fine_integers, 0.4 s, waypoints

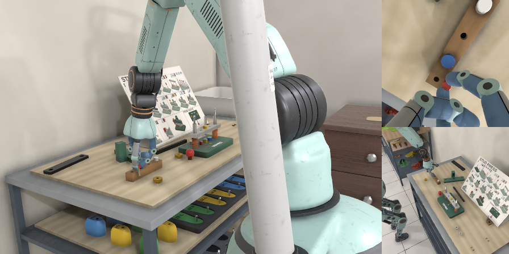R 449 -144 61, 17 1 -99, -99 0 -17, 19, tips 0 29 102, 12 3 145, -12 3 145. Base. Camera -269 651 441, 54 -81 -25, -84 -55 -3
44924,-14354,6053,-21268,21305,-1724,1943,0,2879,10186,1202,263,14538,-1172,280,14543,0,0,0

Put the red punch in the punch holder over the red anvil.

44969,-14381,8101,-21279,21302,-1723,460,0,2871,10192,-91,137,13931,112,130,13932,-3,-6,0
